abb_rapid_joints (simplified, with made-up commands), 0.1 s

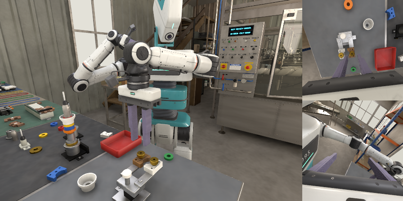R joints 70 36 -22 144 -89 76 9, 296 6 391, 28 89 -36, 93 -16 34, 128. L joints 94 -2 -81 43 -94 99 -159, 581 17 149, -1 0 -100, -41 -91 0, 40. Torso joints 394. Base. Camera 1008 165 405, -93 -24 -28, -25 97 -1
T_ROB_R: MoveAbsJ [69.6,35.9,-21.9,143.7,-89.0,75.9,8.5], v10, fine, tool0;
T_ROB_R: g_MoveTo 128.0;
T_ROB_L: MoveAbsJ [93.7,-1.9,-80.5,43.0,-94.2,99.4,-159.2], v10, fine, tool0;
T_ROB_L: g_MoveTo 39.8;
Set_torso [394.3];
Set_base [0.0,0.0,0.0];

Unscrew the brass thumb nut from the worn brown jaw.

T_ROB_R: MoveAbsJ [69.4,36.0,-21.8,143.8,-89.0,75.8,8.5], v10, fine, tool0;
T_ROB_L: MoveAbsJ [93.3,-1.5,-80.6,43.5,-94.5,98.8,-158.8], v50, fine, tool0;
Set_base [0.1,0.0,0.0];
